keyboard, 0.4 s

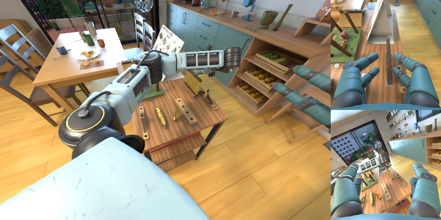R 290 150 178, -9 7 99, 92 38 5, 112, tips 19 -66 131, 19 66 131, -19 66 131, -19 -66 131. L 181 343 576, -28 63 72, 93 1 36, 30, tips 18 23 131, 19 -23 131, -19 -23 131, -19 23 131. Base. Head 49 50. Camera 536, 0 77 64, 100 0 0

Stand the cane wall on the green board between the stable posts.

L> d8 f6 s5 i1 q1
